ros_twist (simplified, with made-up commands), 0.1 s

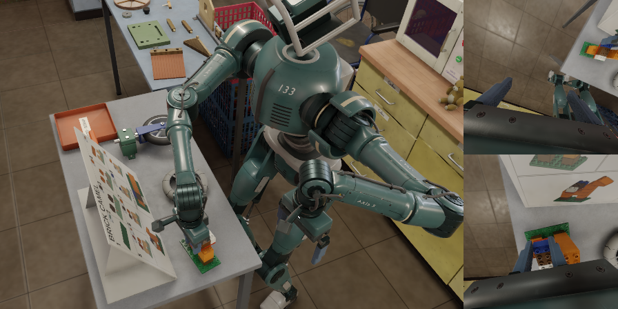R 467 146 91, -5 0 -100, -1 -100 0, 30. L 321 371 278, 0 0 -100, 0 -100 0, 110. Base. Camera 811 729 1129, -43 -55 -71, -82 57 5

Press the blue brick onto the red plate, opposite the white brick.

right_twist: {linear: {x: 0.000, y: 0.000, z: 0.030}, angular: {x: 0.00, y: 0.00, z: 0.00}}
right_gripper: {position: 0.043}
left_twist: {linear: {x: 0.000, y: 0.000, z: 0.000}, angular: {x: 0.00, y: 0.00, z: 0.00}}
left_gripper: {position: 0.110}
cmd_vel: {linear: {x: 0.000, y: 0.000}, angular: {z: 0.00}}
